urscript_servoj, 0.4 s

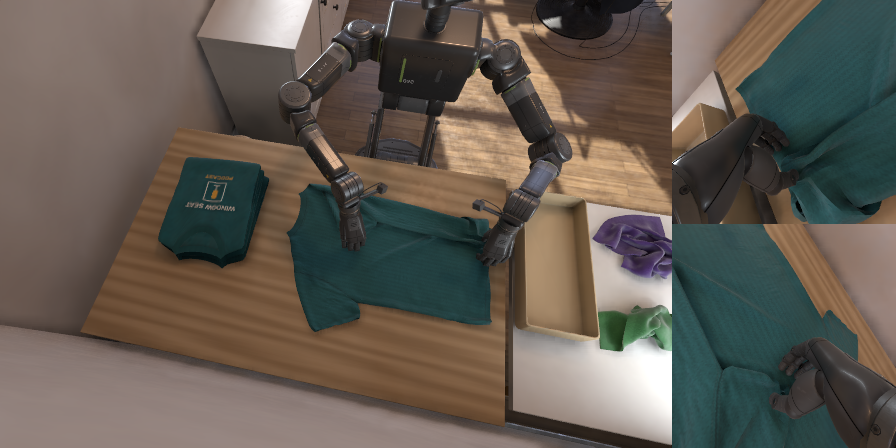R joints 98 29 -99 75 84 -59 23, 615 -120 29, -20 -9 -98, 88 43 -22, 37, tips 15 21 125, 21 72 125, 5 73 125, -12 73 121, -28 75 109. L joints 66 42 -46 85 55 -89 24, 580 286 31, -27 2 -96, -96 7 27, 38, tips 15 -20 124, 21 -73 126, 4 -73 125, -12 -73 122, -28 -74 109. Torso joints 209. Base. Camera 1037 -83 1070, -39 -9 -92, -21 98 -1
servoj([1.7142, 0.4978, -1.7304, 1.3060, 1.4601, -1.0299, 0.4088]) # right
rq_move(157) # right
set_thumb([0.015, 0.021, 0.125]) # right
set_index([0.021, 0.072, 0.125]) # right
set_middle([0.005, 0.073, 0.125]) # right
set_ring([-0.012, 0.073, 0.121]) # right
set_little([-0.028, 0.075, 0.109]) # right
servoj([1.1536, 0.7330, -0.8026, 1.4782, 0.9632, -1.5487, 0.4265]) # left
rq_move(155) # left
set_thumb([0.015, -0.020, 0.124]) # left
set_index([0.021, -0.073, 0.126]) # left
set_middle([0.004, -0.073, 0.125]) # left
set_ring([-0.012, -0.073, 0.122]) # left
set_little([-0.028, -0.074, 0.109]) # left
set_torso([0.209])
set_base([0.000, 0.000, 0.0000])

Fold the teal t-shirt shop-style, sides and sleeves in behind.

servoj([1.7144, 0.4930, -1.7258, 1.2972, 1.4535, -1.0222, 0.4069]) # right
rq_move(159) # right
set_index([0.021, 0.073, 0.125]) # right
set_middle([0.005, 0.072, 0.125]) # right
set_ring([-0.012, 0.073, 0.122]) # right
set_little([-0.027, 0.075, 0.109]) # right
servoj([1.1411, 0.7427, -0.7940, 1.4964, 0.9480, -1.5149, 0.4306]) # left
rq_move(159) # left
set_thumb([0.015, -0.022, 0.124]) # left
set_index([0.021, -0.072, 0.126]) # left
